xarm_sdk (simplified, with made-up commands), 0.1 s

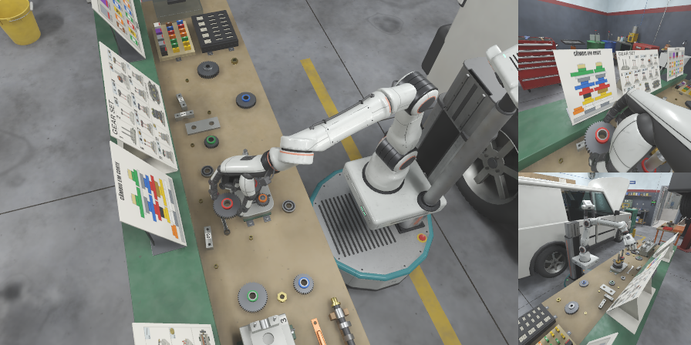R 721 110 1024, 36 30 -89, 64 -77 0, 48, tips 21 19 177, 21 113 178, 9 64 89, -15 60 80, -31 60 72. Base. Camera 790 641 2060, -15 -50 -85, -96 28 1
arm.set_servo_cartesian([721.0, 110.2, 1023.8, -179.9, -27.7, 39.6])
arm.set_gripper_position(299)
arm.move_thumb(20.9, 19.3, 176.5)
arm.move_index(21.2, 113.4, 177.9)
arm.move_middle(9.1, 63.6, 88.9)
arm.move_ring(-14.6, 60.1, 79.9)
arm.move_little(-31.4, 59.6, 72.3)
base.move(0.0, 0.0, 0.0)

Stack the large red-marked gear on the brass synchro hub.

arm.set_servo_cartesian([706.6, 68.3, 1056.2, -180.1, -27.9, 43.2])
arm.set_gripper_position(204)
arm.move_thumb(23.9, 47.7, 172.0)
arm.move_index(23.8, 83.2, 172.9)
arm.move_middle(9.1, 63.7, 88.8)
arm.move_ring(-14.1, 59.5, 80.5)
arm.move_little(-30.8, 59.6, 72.3)
base.move(0.0, 0.2, 0.0)
